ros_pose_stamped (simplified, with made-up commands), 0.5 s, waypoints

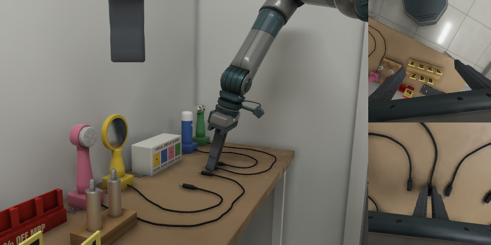R 314 -620 19, 21 -14 -97, 54 84 -1, 10. L 523 -18 335, 0 0 -100, 0 100 0, 128. Base. Camera 511 308 325, -12 -98 -19, -99 12 0
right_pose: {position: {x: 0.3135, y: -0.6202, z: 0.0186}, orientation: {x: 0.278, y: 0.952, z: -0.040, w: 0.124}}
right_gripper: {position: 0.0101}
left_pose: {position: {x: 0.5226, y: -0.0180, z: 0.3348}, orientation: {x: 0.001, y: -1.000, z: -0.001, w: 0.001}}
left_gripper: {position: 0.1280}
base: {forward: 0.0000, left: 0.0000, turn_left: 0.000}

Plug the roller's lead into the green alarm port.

right_pose: {position: {x: 0.3519, y: -0.6688, z: 0.0545}, orientation: {x: 0.290, y: 0.948, z: -0.038, w: 0.126}}
right_gripper: {position: 0.0005}
left_pose: {position: {x: 0.5225, y: -0.0177, z: 0.3348}, orientation: {x: 0.001, y: -1.000, z: 0.000, w: 0.001}}
base: {forward: 0.0000, left: 0.0001, turn_left: 0.000}
